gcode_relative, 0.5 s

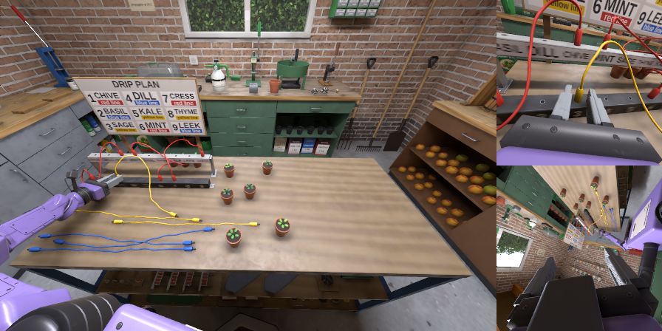R 310 -366 561, 37 78 -51, -89 14 -44, 94. L 479 740 58, 97 0 -26, 0 -100 0, 30. Base. Head 15 42. Camera 131 22 606, 72 19 -67, 26 -97 0

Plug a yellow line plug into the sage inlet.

T2 G91 G1 X-25.5 Y-0.1 Z6.6 A-0.6 B0.2 C0.9 S29.6
